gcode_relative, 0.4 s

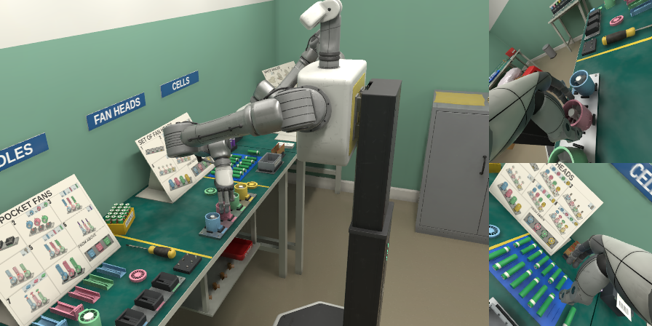R 573 -499 168, 1 0 -100, 96 26 1, 56, tips 13 15 134, 25 87 136, 7 87 136, -11 43 71. L 433 37 63, 0 -1 -100, 56 -83 1, 59, tips 12 -13 134, 26 -88 135, 7 -88 135, -11 -44 71. Base. Camera -235 1318 863, 37 -84 -40, -92 -39 -4

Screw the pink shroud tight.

T1 G91 G1 X-0.1 Y-0.5 Z-0.2 A0.0 B0.0 C0.0 S56.3
T2 G91 G1 X0.3 Y0.0 Z0.4 A0.0 B0.0 C0.0 S48.7
T2 M100 (thumb) 1.1 -4.8 0.0
T2 M100 (index) 0.0 5.6 0.0
T2 M100 (middle) 0.0 5.5 0.0
